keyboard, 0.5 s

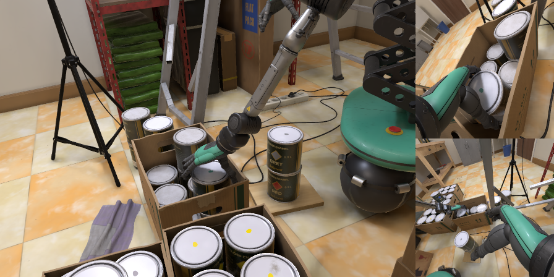R 226 248 1137, 4 65 -76, -100 8 2, 96, tips 15 -12 123, 21 106 124, 4 106 125, -13 107 122, -28 104 102. L -34 568 730, -1 100 1, 93 1 -37, 96, tips 13 22 117, 21 -113 119, 5 -116 119, -12 -115 117, -28 -111 97. Camera 791, -4 52 86, 100 8 0

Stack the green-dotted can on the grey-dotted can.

L> e1 thumb 0 9 -4 index 0 -12 -8 middle 0 -7 -5 ring 0 -6 -4 little -1 -9 -7
